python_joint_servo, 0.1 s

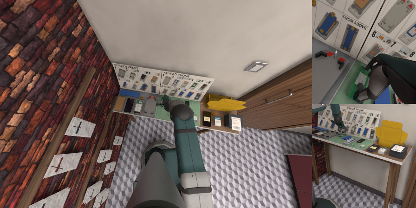R joints -89 84 77 -21 25, 43 625 24, -26 10 -96, 36 93 0, 29, tips 16 16 107, 16 78 108, 6 43 74. Torso joints 882. Base. Head 85 69. Camera -55 229 988, 3 36 -93, 100 -8 0
arm.servo_j([-1.552, 1.470, 1.336, -0.361, 0.443])
arm.gripper.move(0.029)
arm.move_thumb(0.016, 0.016, 0.107)
arm.move_index(0.016, 0.078, 0.108)
arm.move_middle(0.006, 0.043, 0.074)
torso.move(0.882)
base.move(0.000, 0.000, 0.000)
head.move(1.488, 1.200)

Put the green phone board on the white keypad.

arm.servo_j([-1.551, 1.478, 1.328, -0.360, 0.442])
arm.move_index(0.015, 0.078, 0.108)
arm.move_middle(0.006, 0.043, 0.073)
head.move(1.486, 1.200)
